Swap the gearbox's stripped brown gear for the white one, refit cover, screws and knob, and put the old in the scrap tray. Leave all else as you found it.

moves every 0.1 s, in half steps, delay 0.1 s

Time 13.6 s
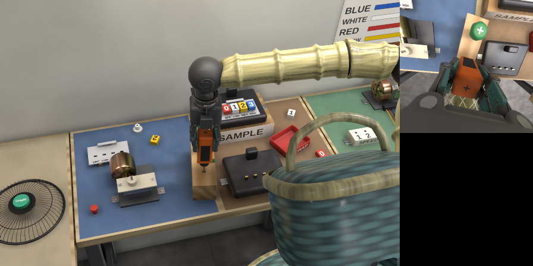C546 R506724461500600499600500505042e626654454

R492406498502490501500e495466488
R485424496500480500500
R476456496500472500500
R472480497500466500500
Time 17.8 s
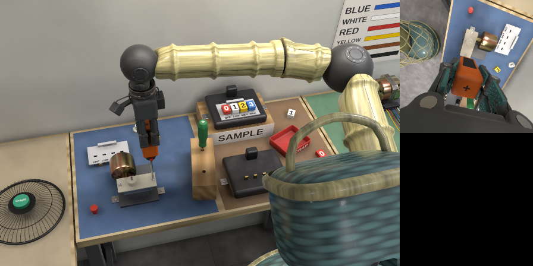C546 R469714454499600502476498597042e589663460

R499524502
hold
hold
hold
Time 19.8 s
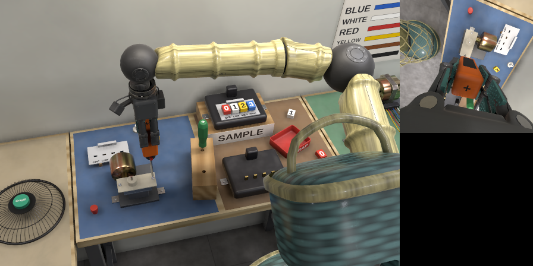C546 R468713454499600502475498597042e589663460

hold
R498524501
hold
hold
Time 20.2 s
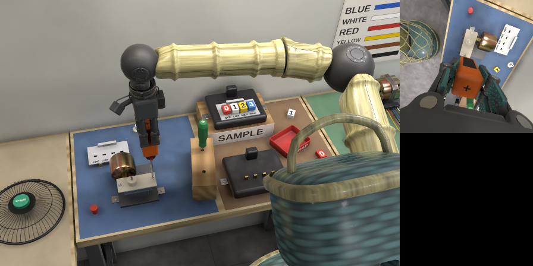C546 R468713454499600502475498597042e589663460

hold
hold
hold
hold
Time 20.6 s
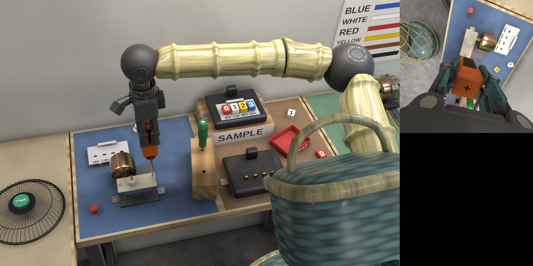C546 R468713454499600502475498597042e589663460

hold
hold
hold
hold
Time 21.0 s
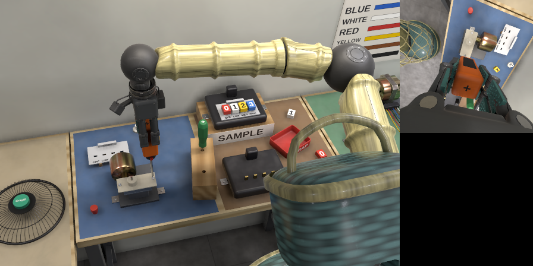C546 R468713454499600502475498597042e589663460

hold
hold
hold
hold
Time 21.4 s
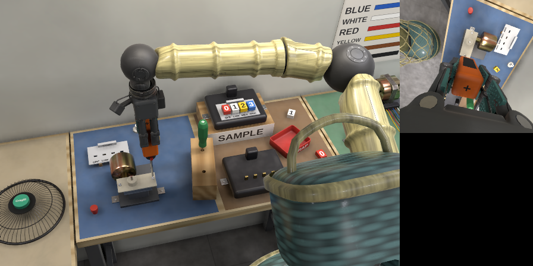C546 R468713454499600502475498597042e589663460

hold
hold
hold
hold
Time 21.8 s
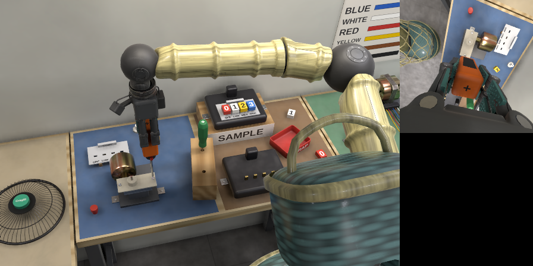C546 R468713454499600502475498597042e589663460

hold
R498504501
R496484499
R486454496
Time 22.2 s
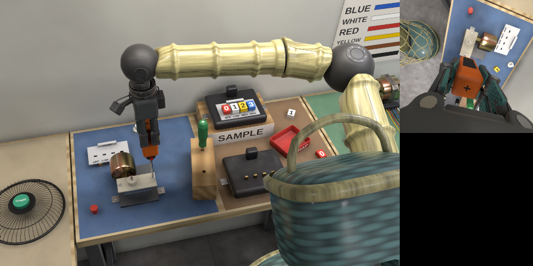C546 R468713454500600502475498597042e588662460

R467432491
R433448480e432476484
R407480476
R407508478
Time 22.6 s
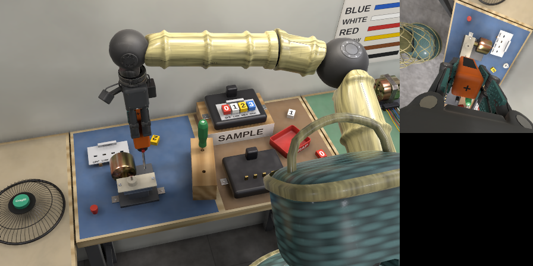C546 R458702452500600501475499597042e575658457

R426522481
R460532487
R485534496
R498524501
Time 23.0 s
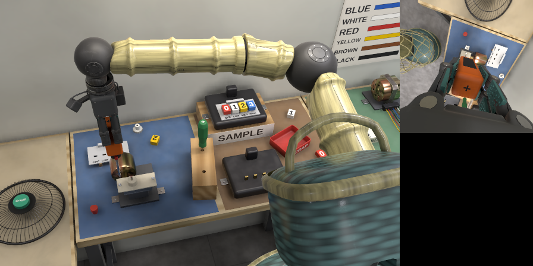C546 R445708449500600501475499597042e565660455

hold
hold
hold
hold
